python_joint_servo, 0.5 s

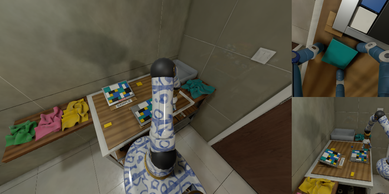R joints 23 35 -31 112 27 39 -66, 348 -321 27, 1 -1 -100, 100 -9 1, 72, tips 0 -44 147, 38 22 146, -38 22 147. Torso joints 527. Base. Head -30 48. Camera 8 112 710, 58 -34 -74, -50 -87 0
arm.servo_j([0.409, 0.611, -0.534, 1.958, 0.479, 0.686, -1.146])
arm.gripper.move(0.072)
arm.move_thumb(0.000, -0.044, 0.147)
arm.move_index(0.038, 0.022, 0.146)
arm.move_middle(-0.038, 0.022, 0.147)
torso.move(0.527)
base.move(0.000, 0.000, 0.000)
head.move(-0.524, 0.832)

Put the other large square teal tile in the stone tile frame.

arm.servo_j([0.404, 0.616, -0.536, 1.959, 0.477, 0.681, -1.141])
arm.gripper.move(0.045)
arm.move_thumb(0.000, -0.034, 0.147)
arm.move_index(0.029, 0.017, 0.146)
arm.move_middle(-0.031, 0.018, 0.146)
head.move(-0.521, 0.832)
